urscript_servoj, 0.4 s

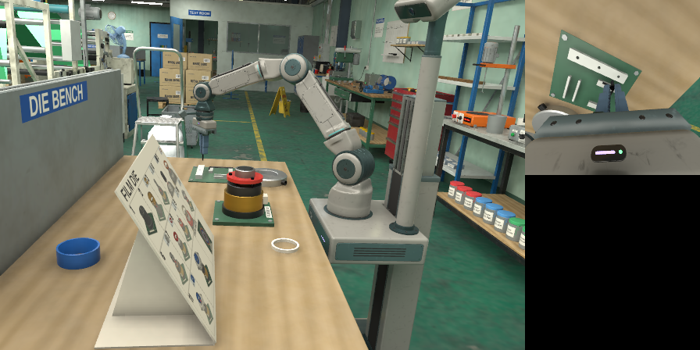R joints 41 35 20 80 -12 67 -50, 565 -275 85, -1 0 -100, 50 -87 0, 8. Torso joints 428. Base. Camera 499 1352 471, -10 -96 -28, -99 8 6
servoj([0.7226, 0.6033, 0.3481, 1.4032, -0.2144, 1.1759, -0.8676])
rq_move(237)
set_torso([0.428])
set_base([0.000, 0.000, 0.0000])

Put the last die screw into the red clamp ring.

servoj([0.6864, 0.3904, 0.4054, 1.6077, -0.1672, 1.1776, -0.8597])
rq_move(255)
set_base([0.000, 0.000, 0.0006])
